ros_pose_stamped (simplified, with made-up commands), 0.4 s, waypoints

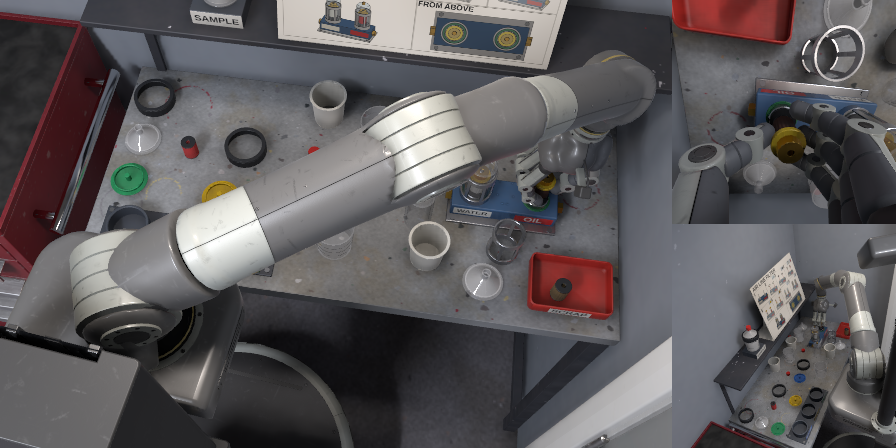R 505 -519 102, -1 10 -100, -16 98 10, 23, tips 0 -22 175, 30 14 176, 0 24 179, -30 16 176. Base. Camera -183 -330 1199, 43 12 -90, 24 -97 -1
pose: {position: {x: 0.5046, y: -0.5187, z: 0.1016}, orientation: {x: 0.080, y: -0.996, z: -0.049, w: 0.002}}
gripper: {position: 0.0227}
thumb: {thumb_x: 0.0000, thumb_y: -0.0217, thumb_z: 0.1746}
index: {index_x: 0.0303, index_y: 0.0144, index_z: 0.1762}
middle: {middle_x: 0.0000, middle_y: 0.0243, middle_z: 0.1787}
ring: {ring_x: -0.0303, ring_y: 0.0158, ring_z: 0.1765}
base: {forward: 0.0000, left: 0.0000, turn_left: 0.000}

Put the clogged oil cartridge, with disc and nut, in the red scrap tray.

pose: {position: {x: 0.5044, y: -0.5181, z: 0.1085}, orientation: {x: 0.014, y: -0.999, z: -0.049, w: -0.001}}
gripper: {position: 0.0078}
thumb: {thumb_x: 0.0000, thumb_y: -0.0125, thumb_z: 0.1720}
index: {index_x: 0.0303, index_y: 0.0138, index_z: 0.1763}
middle: {middle_x: 0.0000, middle_y: 0.0132, middle_z: 0.1757}
ring: {ring_x: -0.0303, ring_y: 0.0144, ring_z: 0.1765}
base: {forward: 0.0001, left: 0.0000, turn_left: 0.000}
